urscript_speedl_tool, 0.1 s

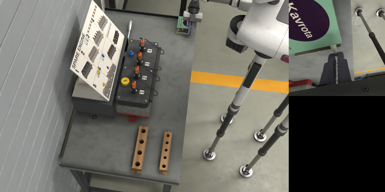R 276 1643 1356, -9 83 -54, 99 1 -16, 5. Base. Camera 1681, 0 87 48, 100 0 0

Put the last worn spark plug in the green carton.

speedl(in_tool([0.060, 0.002, -0.016, 0.01, 0.22, 0.00]), a=5)
rq_move(208)
set_base([0.000, 0.000, 0.00])
